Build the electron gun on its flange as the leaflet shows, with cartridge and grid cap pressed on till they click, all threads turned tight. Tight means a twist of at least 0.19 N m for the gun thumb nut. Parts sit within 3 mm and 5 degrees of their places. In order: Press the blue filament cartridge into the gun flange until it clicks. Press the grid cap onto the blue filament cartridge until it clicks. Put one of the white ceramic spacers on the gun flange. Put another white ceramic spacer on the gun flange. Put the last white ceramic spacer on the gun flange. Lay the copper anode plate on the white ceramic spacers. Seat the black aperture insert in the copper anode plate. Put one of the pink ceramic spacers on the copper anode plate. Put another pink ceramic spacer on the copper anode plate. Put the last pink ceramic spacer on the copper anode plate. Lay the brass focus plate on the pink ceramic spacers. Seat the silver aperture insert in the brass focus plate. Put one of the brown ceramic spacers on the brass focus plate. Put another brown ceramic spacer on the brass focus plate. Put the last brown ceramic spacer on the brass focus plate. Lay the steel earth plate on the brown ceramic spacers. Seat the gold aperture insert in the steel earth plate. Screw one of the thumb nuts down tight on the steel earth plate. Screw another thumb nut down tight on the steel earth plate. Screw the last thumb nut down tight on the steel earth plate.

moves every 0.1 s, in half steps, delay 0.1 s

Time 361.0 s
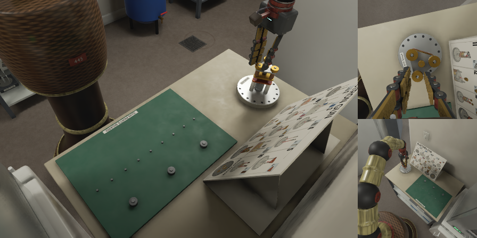C551 R567628412500600500557500418029e482498432

R496496500500502500471
hold
hold
hold
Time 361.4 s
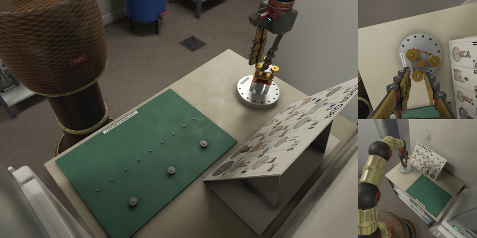C551 R567628412500600500556500417029e482498432

hold
hold
R496496500
hold
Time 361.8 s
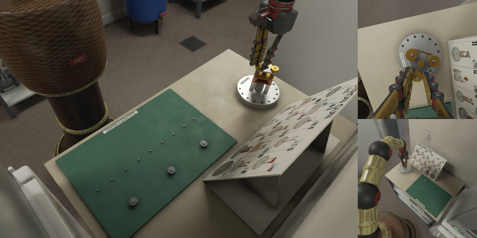C551 R568628412500600500556499417023e482498432

hold
hold
R496496500500506500500
R496496500500540500500
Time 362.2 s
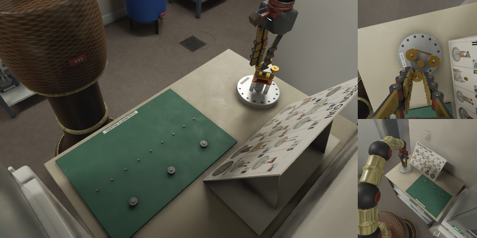C551 R568628412500600500555499417022e482498432

R496496500500576500500
R496496500500594500500
R496496500500596500500
R496496502500596500500
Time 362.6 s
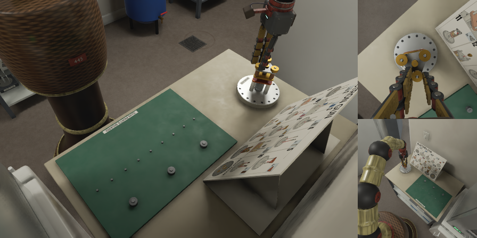C551 R568628412500600500502500400022e482498432

R496496502500596500500
R496496502500596500500
R496496502500598500500
R496496502500598500500
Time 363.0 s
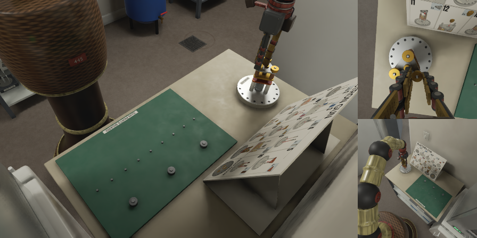C551 R567628412500600500435500424022e482498432

R498496502500596500500
R498496502498596500500
R498496502498598500500
R498496502500598500500
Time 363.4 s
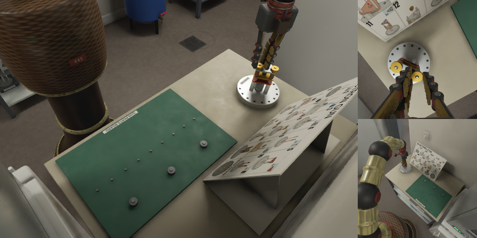C551 R567628412500600499400500495022e482498432

R498496500500594498500
R498496500500580498500
R498496500500560498500
R498496500500534500500
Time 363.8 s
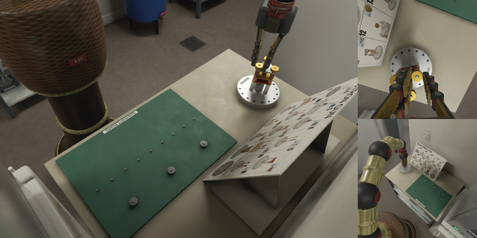C551 R567628412500600500414500551022e482498432

hold
hold
R496496498500522498500
R496496498500546498500
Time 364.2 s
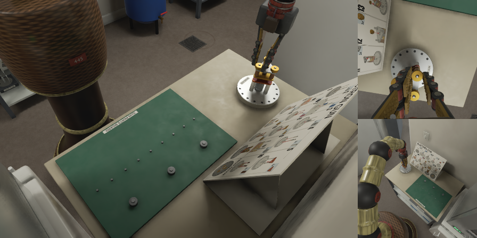C551 R568628412500600500420500560022e482498432

R496496498500554500500
R496496498500550500500
R496496498500534500500
hold
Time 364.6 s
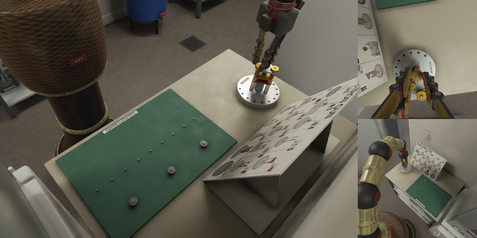C551 R568628412500600500444500583022e482498432

hold
hold
R496496500498502500510
R496496500498502500507
hold
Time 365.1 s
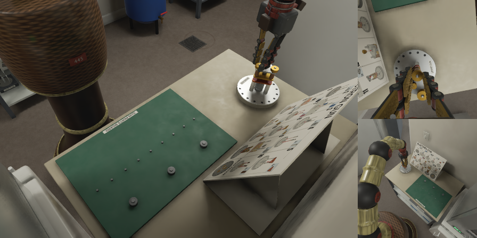C551 R568628412500600500445500583022e482498432

hold
R496496500500500500500
hold
hold
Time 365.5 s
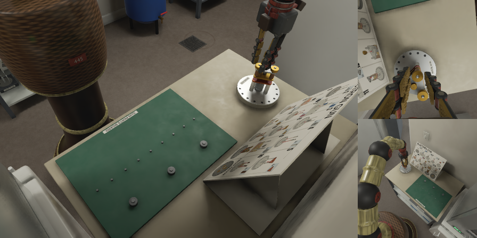C551 R567628412500600500445500584029e482498432

hold
R496478500500498500540
R496460500500492500540
R496456500500468498540
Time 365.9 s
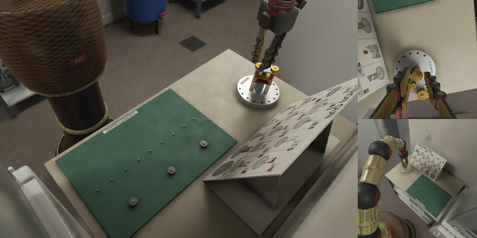C551 R568624412500600500443500582029e481496432

R492466503500444500540
R492472503500430500540
R494476503500426502540
R492478503500426502540
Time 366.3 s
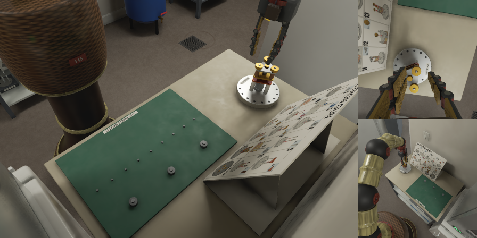C551 R567618412500600499411500546055e479492433

R490478503502426500535
R488478505502428500500
R486478505500428500500
R484478505500426500500
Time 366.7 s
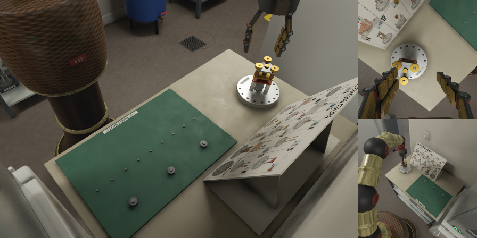C551 R565615413500600500400500492090e477488433

R485480507500426500500
R487482507500428500500
R485482507500428500500
R485482507500426500500
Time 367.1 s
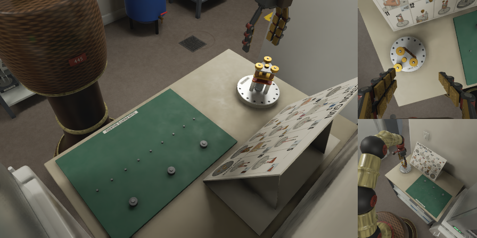C551 R562611415500600500420500440090e475485435

R485482507500426500500
R483482508500428502500
R481484508500430502500
R483482508500446500500
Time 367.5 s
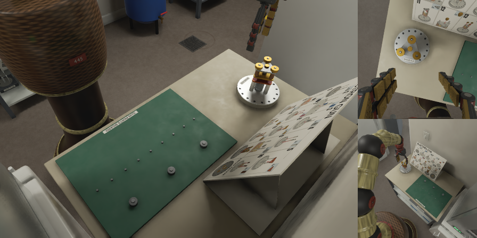C551 R559608416500600499463500407090e472481436

R481486508500466500500
R486490505500484500500
hold
hold
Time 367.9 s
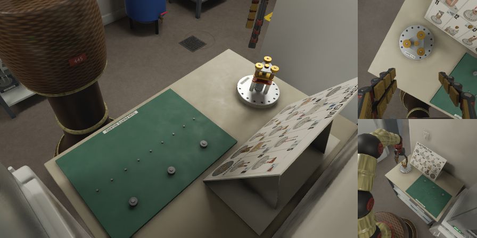C551 R557607418500600499479499402090e471479436

R496496500502500500500
hold
R496496500500500500500
R496496500
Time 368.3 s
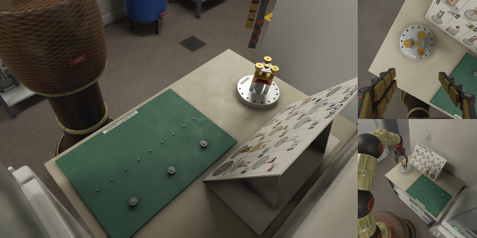C551 R557607417500600500479500402090e470479436

R496496500
hold
hold
hold
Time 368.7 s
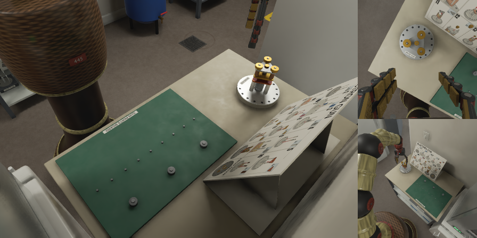C551 R557607417500600500479500402090e470479436

hold
hold
hold
hold
